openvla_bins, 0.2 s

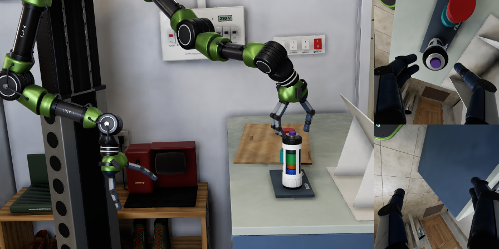R -169 218 1646, 60 78 17, 75 -62 23, 126, tips 0 -75 146, 12 74 147, -12 74 147. L 322 14 1524, 6 97 26, 96 -12 24, 71, tips 0 44 145, 12 -46 146, -12 -43 146. Base. Camera 1500, -5 -97 -26

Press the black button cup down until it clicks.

128 128 128 128 128 128 255 128 128 128 128 128 128 128 128 128 128 128 128 128 128 128 144 128 128 128 128 129 128 128 128 128 128 128 128
